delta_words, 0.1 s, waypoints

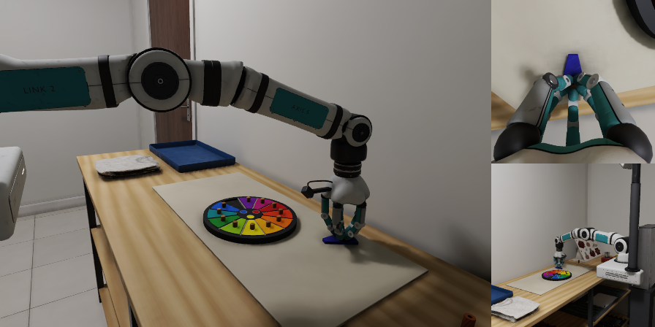R 246 356 652, 6 100 2, 62 -5 78, 9, tips 0 -13 147, 12 -4 147, 7 10 147, -7 10 147, -12 -4 147. Base. Camera 386, 1 28 96, 100 -3 0

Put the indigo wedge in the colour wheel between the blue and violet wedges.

R left 2 up 23 away 2 close 9t500506497i489504494m493492494r506491495l507502496 B501501500
